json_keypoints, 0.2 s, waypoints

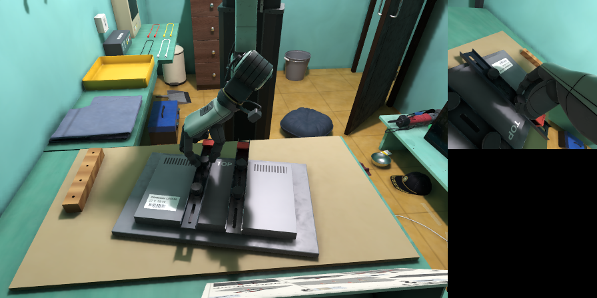R 576 -28 105, 0 0 -100, 29 -96 0, 20, tips 18 36 148, 31 76 149, 8 75 149, -14 52 67. Base. Camera 1128 142 595, -76 -16 -62, -20 98 -1
{"arm": {"points": [576.0, -28.2, 225.2, 570.3, -9.2, 105.2, 582.1, -47.4, 105.3], "thumb": [18.2, 36.3, 148.2], "index": [31.0, 75.5, 149.3], "middle": [7.7, 75.0, 149.2], "ring": [-13.5, 52.1, 67.4]}, "base": [0.0, 0.0, 0.000]}

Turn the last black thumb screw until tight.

{"arm": {"points": [576.0, -28.3, 225.1, 564.1, -12.0, 105.1, 588.3, -44.6, 105.2], "thumb": [19.4, 36.7, 147.8], "index": [30.8, 75.9, 149.1], "middle": [7.7, 75.2, 148.9], "ring": [-13.5, 52.1, 67.5]}, "base": [0.1, 0.0, 0.000]}
